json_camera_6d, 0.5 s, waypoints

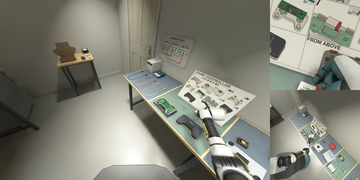R 564 196 785, -20 43 88, 88 -31 36, 22, tips 15 21 124, 15 73 125, 6 44 74, -10 40 66, -21 39 60. Base. Camera 691, 0 -76 -66
{"arm": {"position": [0.564, 0.196, 0.785], "rotation": [-0.424, -0.848, 0.318, 0.883, -0.308, 0.355], "gripper": 0.022, "thumb": [0.015, 0.021, 0.124], "index": [0.015, 0.073, 0.125], "middle": [0.006, 0.044, 0.074], "ring": [-0.010, 0.040, 0.066], "little": [-0.021, 0.039, 0.060]}, "base": [0.000, 0.000, 0.000]}

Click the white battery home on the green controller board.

{"arm": {"position": [0.561, 0.198, 0.798], "rotation": [-0.425, -0.847, 0.320, 0.882, -0.308, 0.356], "gripper": 0.022, "thumb": [0.015, 0.021, 0.124], "index": [0.015, 0.072, 0.125], "middle": [0.006, 0.044, 0.074], "ring": [-0.010, 0.040, 0.066], "little": [-0.021, 0.039, 0.060]}, "base": [0.000, 0.000, 0.000]}
